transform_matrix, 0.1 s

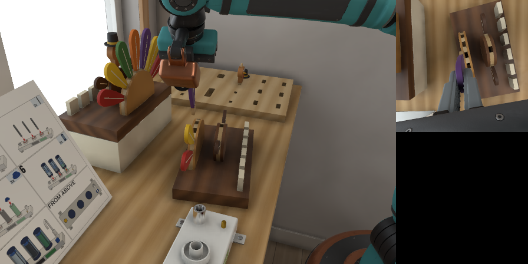R 641 164 246, 5 -36 -93, -99 -16 1, 7. Base. Camera 395 855 554, 27 -82 -51, -95 -33 3
matrix: 0.147 -0.988 0.051 0.641 -0.920 -0.155 -0.360 0.164 0.364 0.006 -0.931 0.246; gripper: 0.007
base: 0.000 0.000 0.000

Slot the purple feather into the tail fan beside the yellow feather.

matrix: 0.151 -0.987 0.055 0.627 -0.915 -0.161 -0.371 0.201 0.375 0.006 -0.927 0.237; gripper: 0.000
